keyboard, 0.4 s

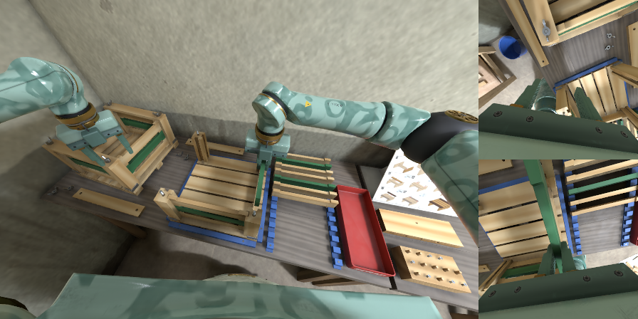R 74 396 303, 0 100 0, 98 0 -21, 12. L -362 351 306, 0 100 0, 79 0 62, 66. Base. Camera 1433, 0 77 64, 100 0 0

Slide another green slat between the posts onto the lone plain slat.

R> a1 f11 x12
